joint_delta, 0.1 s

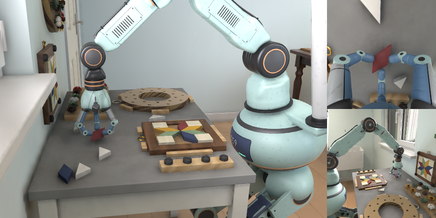R joints 2 35 88 1 47 31, 531 -19 26, -1 0 -100, 83 -56 -1, 36, tips 0 -27 133, 22 14 132, -22 14 132. Torso joints 167. Base. Camera 597 993 443, -26 -91 -32, -96 27 1

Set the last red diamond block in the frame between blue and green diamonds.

R493450550498500499485t500503498i497497498m501498499 B500500500
